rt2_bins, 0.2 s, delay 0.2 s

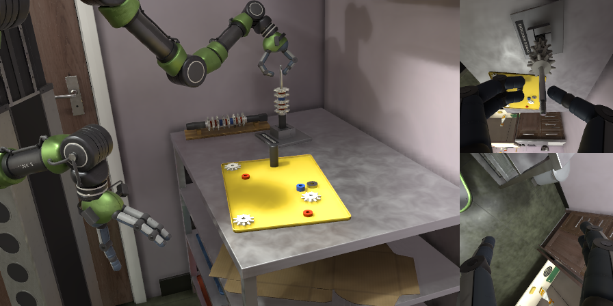R 304 -238 904, 57 -6 -82, 82 -7 57, 126, tips 0 -75 146, 12 74 147, -12 74 147. L 479 649 1039, 11 -32 -94, 95 31 1, 31, tips 0 24 129, 12 -24 131, -12 -24 130. Base. Camera 699 -939 1435, -24 89 -39, 97 22 -7

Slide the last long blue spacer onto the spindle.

0 128 128 128 128 128 128 0 128 128 128 128 128 128 128 128 128 134 92 120 134 128 119 193 128 128 128 128 128 128 128 128 128 128 128 128
